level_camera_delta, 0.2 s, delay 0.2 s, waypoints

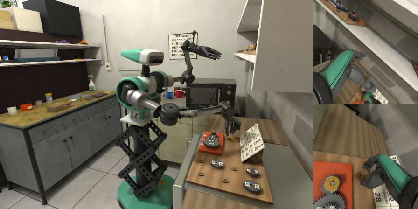R 450 495 992, -1 100 0, 80 1 60, 35, tips 15 22 124, 24 71 126, 6 72 125, -10 40 66, -22 39 60. L 399 10 1233, 45 41 -79, -86 -4 -51, 96, tips 15 12 123, 21 -106 124, 4 -106 125, -13 -107 122, -28 -104 102. Base. Camera 1409, -1 28 96, 100 3 0

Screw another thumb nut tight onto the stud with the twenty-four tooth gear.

R500520500500500500501t500500500i500500500m501500501l500500500 L500500500500500500500 B500500500
